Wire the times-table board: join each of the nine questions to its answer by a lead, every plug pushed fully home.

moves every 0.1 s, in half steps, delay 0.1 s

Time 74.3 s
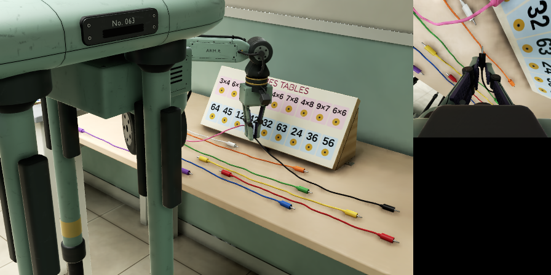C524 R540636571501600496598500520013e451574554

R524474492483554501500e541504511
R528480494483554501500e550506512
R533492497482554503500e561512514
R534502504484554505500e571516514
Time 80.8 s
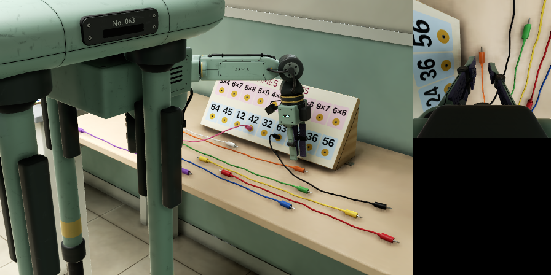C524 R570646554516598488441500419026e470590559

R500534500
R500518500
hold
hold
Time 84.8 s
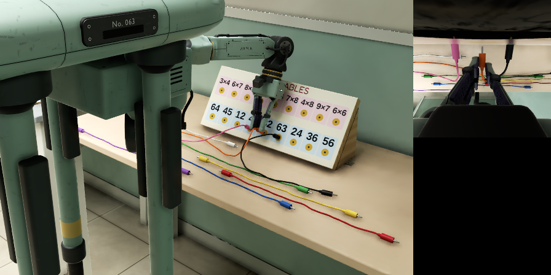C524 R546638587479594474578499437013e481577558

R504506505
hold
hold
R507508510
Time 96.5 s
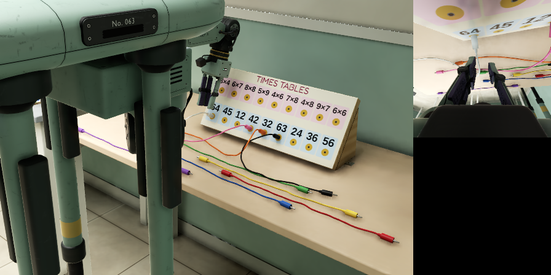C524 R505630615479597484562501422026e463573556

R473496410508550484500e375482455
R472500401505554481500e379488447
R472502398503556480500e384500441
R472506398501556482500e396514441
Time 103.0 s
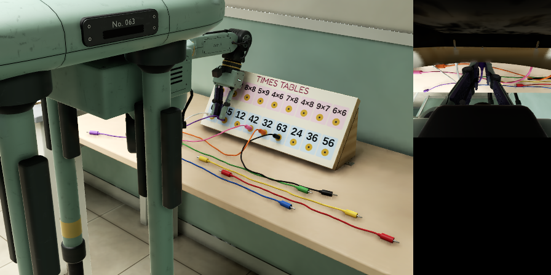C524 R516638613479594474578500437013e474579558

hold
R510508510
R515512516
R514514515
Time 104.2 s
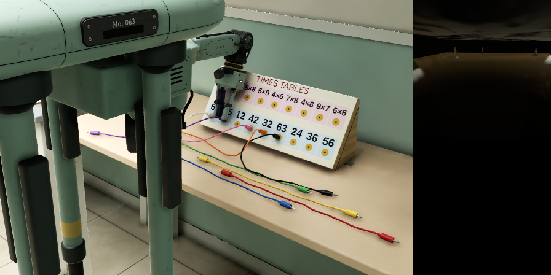C524 R518640615479594474578500437013e477580558

R500500500500500500513
hold
hold
hold
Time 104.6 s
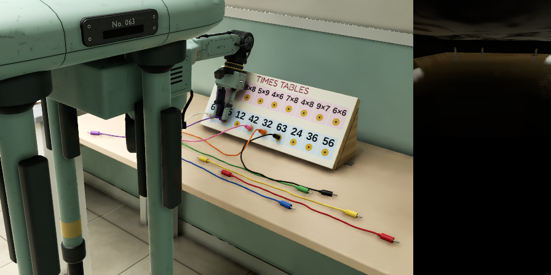C524 R518640615479594475578500437017e477580558

hold
hold
R502496499
R505470496502504499500
R511446489502512496500
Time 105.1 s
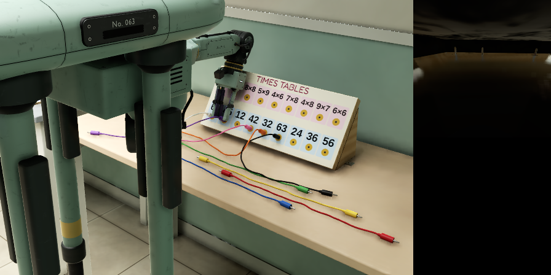C524 R518640615479594474578500437026e477580558

R528446458505528494500e463452491
R545462425510542490500
R552480404510548487500
R556492396509550485500
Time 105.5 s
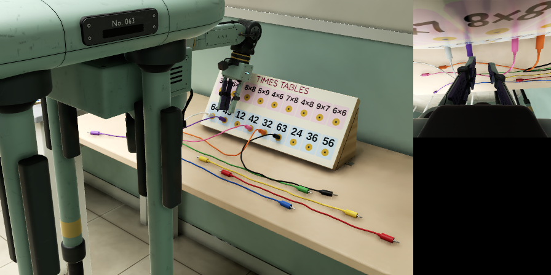C524 R524630607479596483564500423026e469572557

R558500392506552485500e460486490
R557500393503550485500e471490492
R560500391502552483500e479500496
R559500394501550482500e490508500
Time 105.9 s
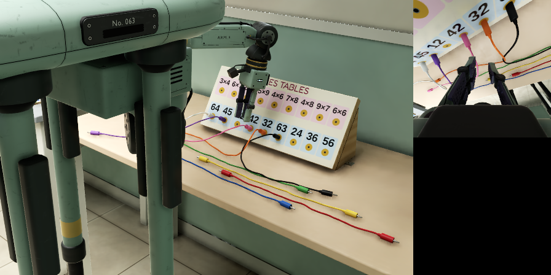C524 R536629584485599496532501405026e460568555

R560502391499552483500e500510503
R559502389498552481500e508512504
R560500391497550482500e515514506
R560500391494550482500e525522509
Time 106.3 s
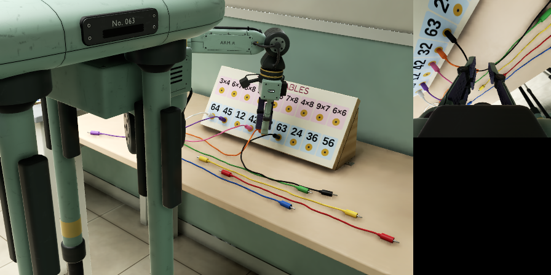C524 R548629561497600501494501400026e459569555

R560506391492552483500e534528512
R558512392492552483500e537530512
R552524407492546483500
R543536421492540486500
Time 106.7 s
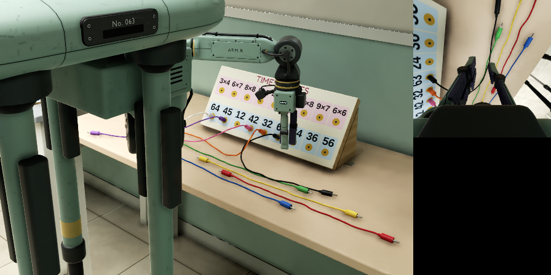C524 R560630538509600496458500409026e466574557

R528540448493530490500
R516538468495522494500
R507524487496512495500
hold
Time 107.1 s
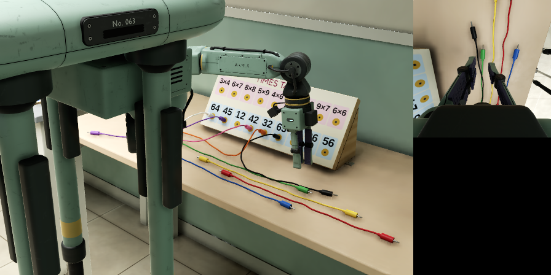C524 R567638526514598489437500422026e472583558

hold
hold
hold
R500520500507500510495e523488500
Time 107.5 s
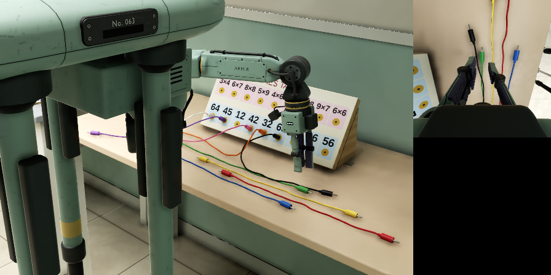C524 R567639525515598488436500423026e471584559

R502542499513500517500e547480499
R504554499516500521500e557486499
R502556499516500518500e558492496
R500548500511500511500
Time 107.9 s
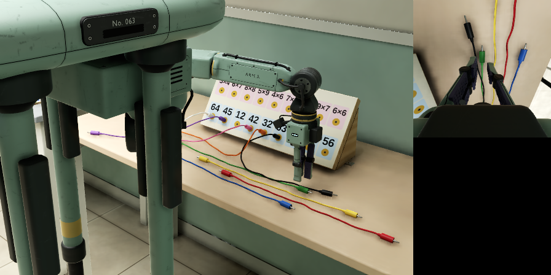C524 R568647525503600496436499423021e479582558

R499534498
R495516494
R490504487
R487500487
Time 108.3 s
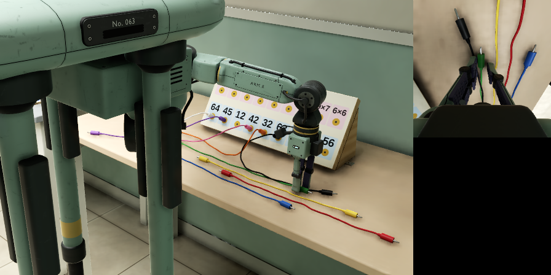C524 R567653524500600500436500423021e484583558

R487500487499500498500
R492500493494500492500
R496500498486500485500
R497504502483500481500
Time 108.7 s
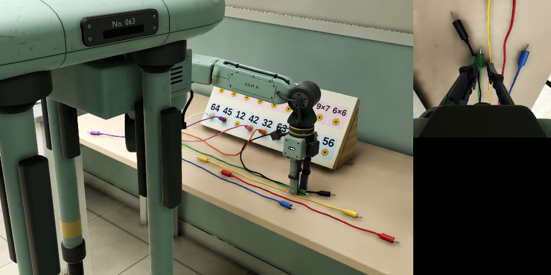C524 R565653522504600497436500423021e481584559

R497508502483500481500e442534500
hold
R499508498496500495500
hold
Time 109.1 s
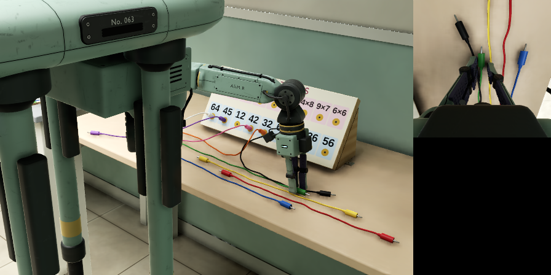C524 R565653522515598488436501423021e470589559

R499508498498500501500
hold
hold
R499502498
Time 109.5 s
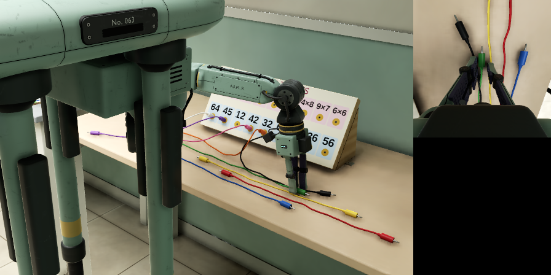C524 R564653522515598488436501423021e470589559

R500498500
R504500505
R508500507
R509500508
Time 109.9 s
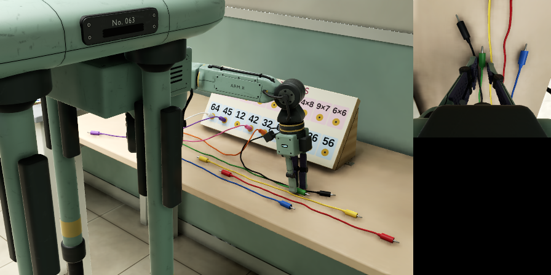C524 R565653523515598488436500423021e470589559

R508500507
R504504505
R501510502
hold
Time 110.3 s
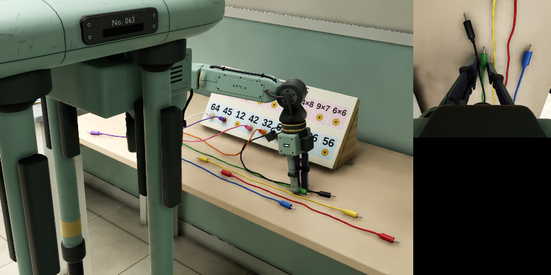C524 R566654524515598488436500423021e471590559

hold
hold
hold
R500504500500500500479
hold
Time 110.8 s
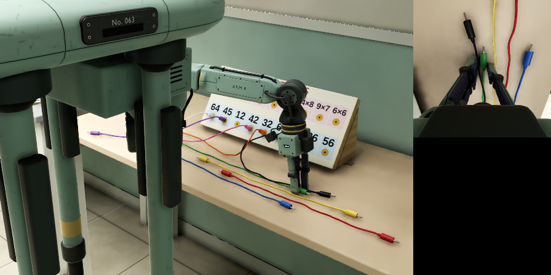C524 R566654524515598488436500423021e471590559

hold
hold
hold
hold
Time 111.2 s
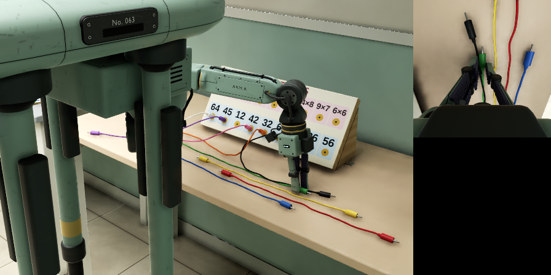C524 R566654524515598488436501423015e471590559

hold
hold
hold
hold
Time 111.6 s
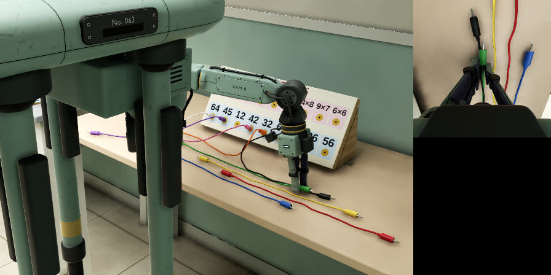C524 R566654524515598488436500423009e471590559

R500502500498500501517
hold
hold
R501504502
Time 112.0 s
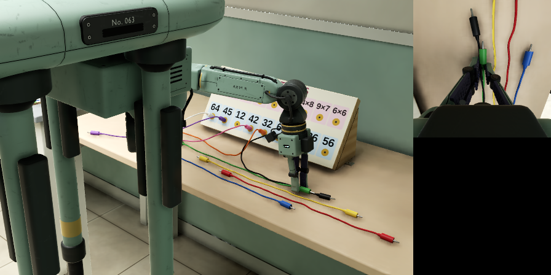C524 R566654524514598488436500423015e471590559

hold
hold
R500500500
R500474500499496498500
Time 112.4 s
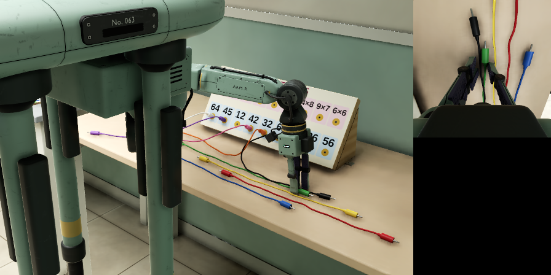C524 R566654524514598488436500423025e471590559

R503440500499492498500e494470499
R516408498500484500500e512448499
R532394493500476500500e536436495
R556430485500474500500e559452495
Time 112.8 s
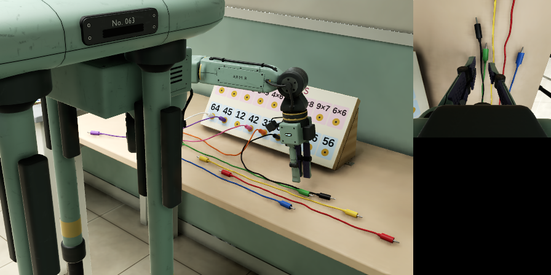C524 R567643524516598488441500419026e472584559

R568484480500478500500
R559520485500482500500
R534532492500488500500
R515524496500494500500
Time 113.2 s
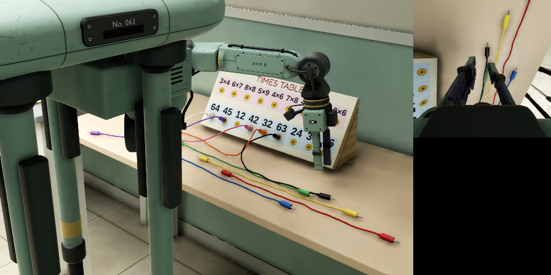C524 R580636521517598491455500411026e484579558

hold
hold
hold
R494520489500504500500
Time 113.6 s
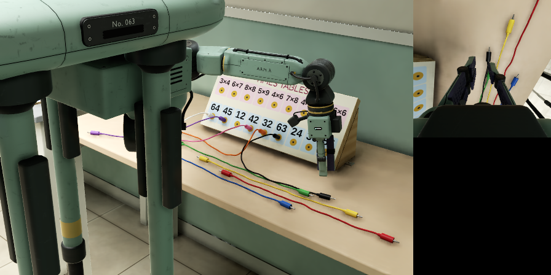C524 R581639520517598492458500409026e486580558

R488542481500506500500e497518502
R488558481500508500500e495524504
R490560487500508500500e495528504
R494554492500506500500e497524502
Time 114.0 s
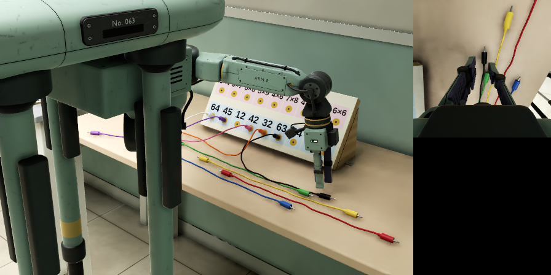C524 R579648517517598491454500411026e486583558

R499536498
R500518500
hold
hold
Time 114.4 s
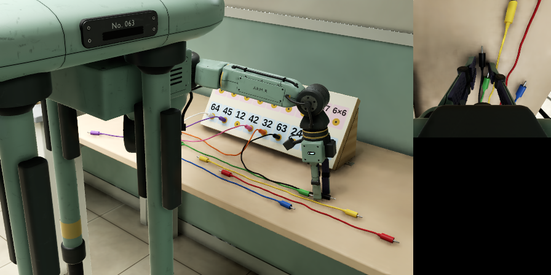C524 R579654517517598491452500412026e486587558

R500506500499500498474
hold
hold
hold
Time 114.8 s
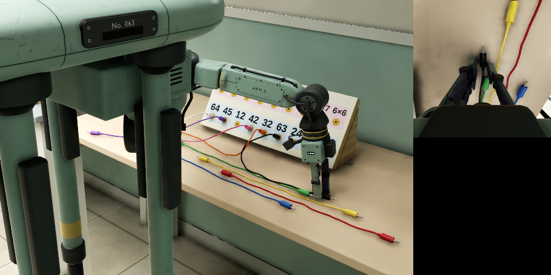C524 R579654517518598492452501412018e486587558

hold
hold
R499500496
R499480496
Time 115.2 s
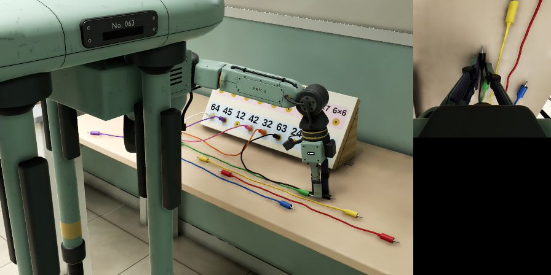C524 R579654517518598491452501412013e486587558

R503454500498500501500
R515432513
R531428527e521464494
R549462541500498500500e535480493
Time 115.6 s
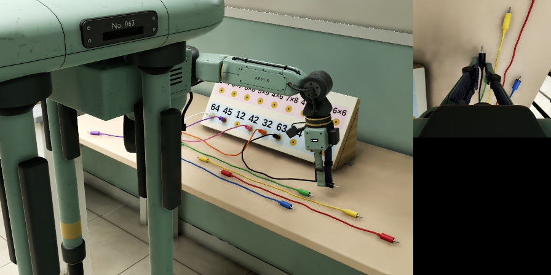C524 R581644518517598491452500412013e486584558

R559502548e541500494
R546544537500498500500
R523562520
R506558505
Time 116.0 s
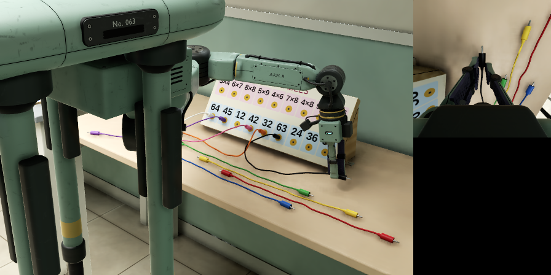C524 R591646526516598490453499412013e494583557

R501542502
R500522500
hold
hold
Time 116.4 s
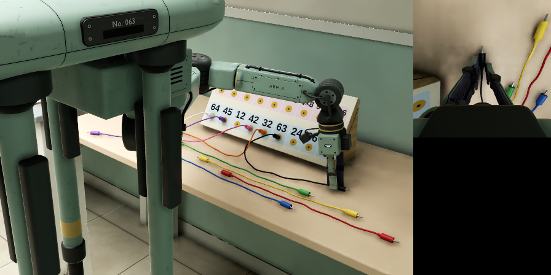C524 R592653527517598491453500412013e494589557

hold
R500500500500500500513
hold
hold
hold
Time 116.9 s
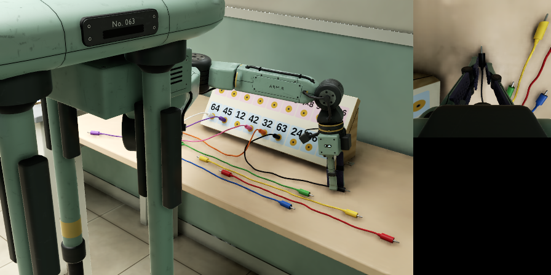C524 R592653527517598491453500412018e494589557

hold
hold
R500486500
R500460500500502500500e497476500
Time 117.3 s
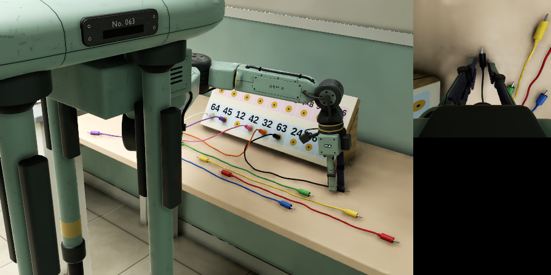C524 R592653527517598491453500412026e494589557

R490432497500508500500e490464500
R474414495500514500500e476458501
R448416492500518500500e457462503
R423438486500520500500e435474504
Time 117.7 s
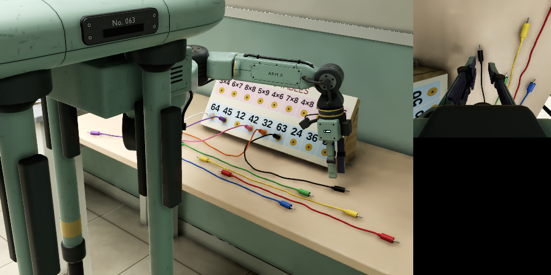C524 R589641526517598490448500414026e492582557

R411470483501520502500e424490506
R417508483500518503500e428506505
R436530486498514501500
R461536492498510501500
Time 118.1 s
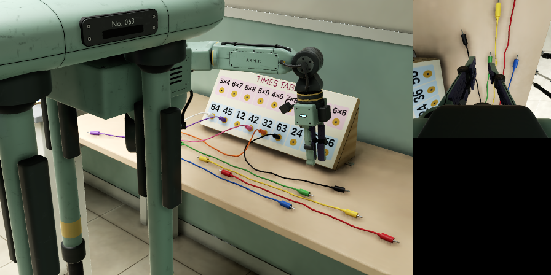C524 R572633523515598489437501422026e477579558

R482528496498506501500
R493514498
hold
R500500500
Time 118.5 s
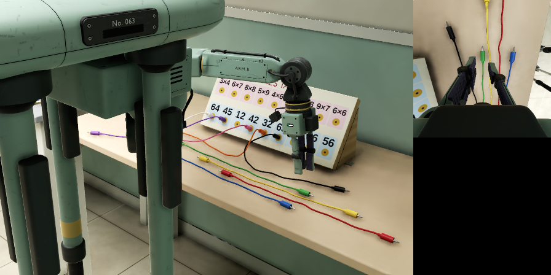C524 R567639522515598487433500425026e472583558

hold
R502512499504500505495
R502530496511498511500
R504546495516494518500
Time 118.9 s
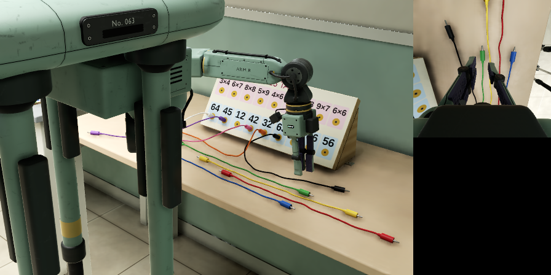C524 R567641522512599489434500425022e473583559

R502556496517494519500
R500552497512496516500e548492496
R500540497506498508500
R501522502
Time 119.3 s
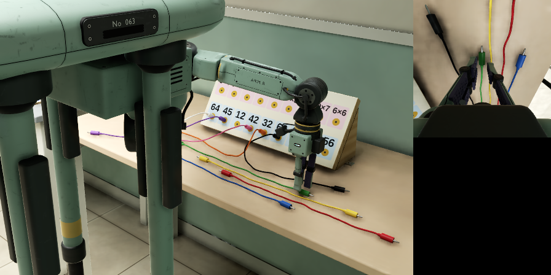C524 R567652521500600499436500423021e484581558

R504510505
R506504508
R507500510
R505498506498500497500
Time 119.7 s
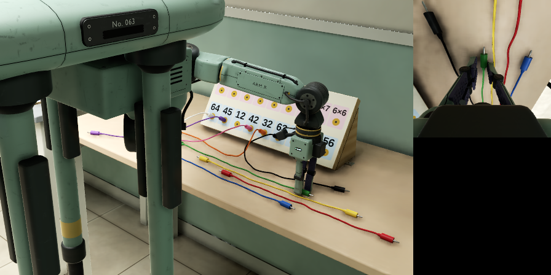C524 R568654522500600499437500423021e486582558

R501498504491500489500
R498502504485500481500
R497506502483500478500
R497506502488500484500
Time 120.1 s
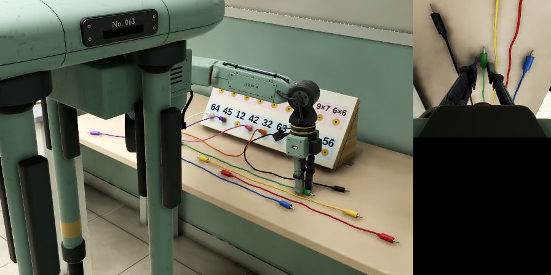C524 R569654523510599492437500423021e480586559

R498504501494500492500
hold
hold
hold
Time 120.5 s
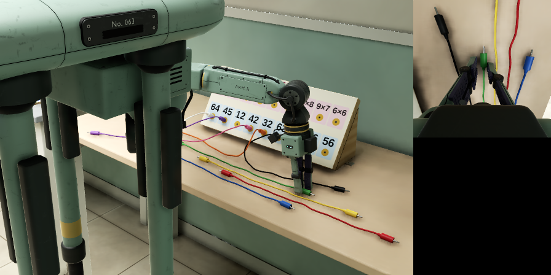C524 R568654523516598488437501423021e473590559

R499506498500500503479
hold
hold
hold
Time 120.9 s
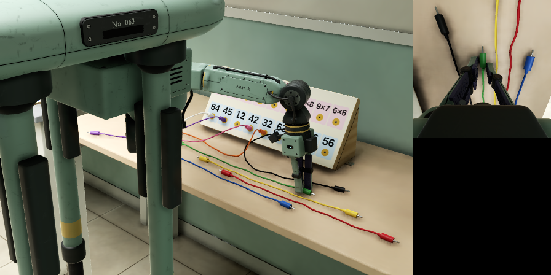C524 R568654524515598489437501423014e473590559

R499504498
hold
R499502498
R498482501500494503500
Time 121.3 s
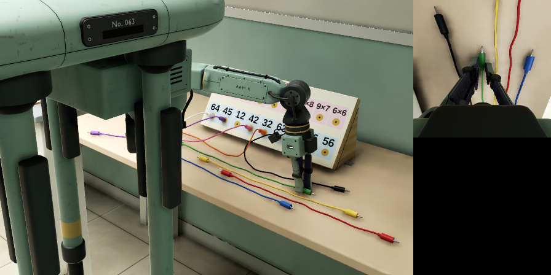C524 R568654523515598488437500423013e473590559

R498458504501488504500e506464498
R499444508506474508500
R501444512507458512500
R501444514507448515500
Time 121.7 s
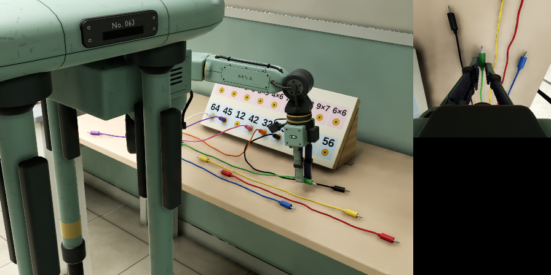C524 R568645525512599493448500414013e474583559

R499448518506448518500
R500452526506448518500e530446490
R500458536505446519500e529448488
R500470546502448519500e523462490
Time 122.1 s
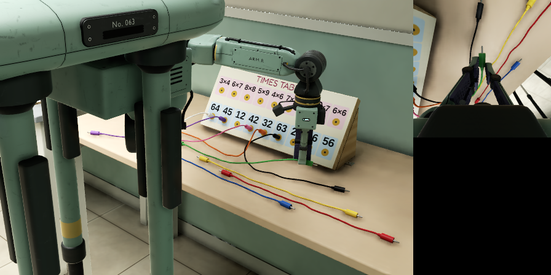C524 R568634529501600500485500401013e480572557

R501482550499448518500e522478493
R501488554498448517500e524488495
R501494554498448517500e524492495
R501498554496448518500e525498496
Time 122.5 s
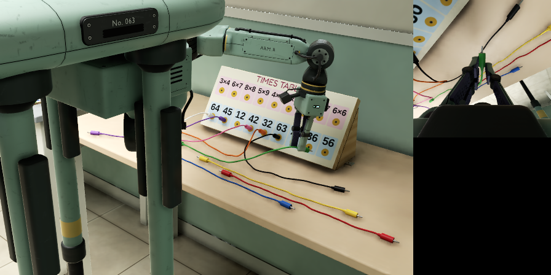C524 R568631540488599496524499403013e485567555

R506502554493448518500e526504498
R510508553492448516500
R515514549491448515500
R520518540491454512500
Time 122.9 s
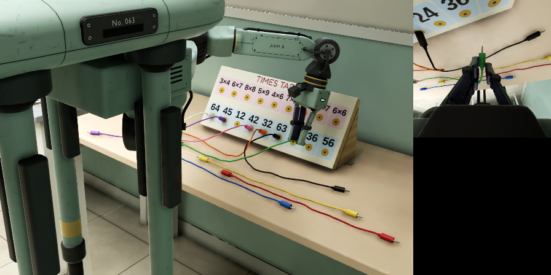C524 R570631552479597484559500420013e491568555

R523520533492460509500
R524522527496476505500
R522522526e529514495
R516514518502500499500e519504495
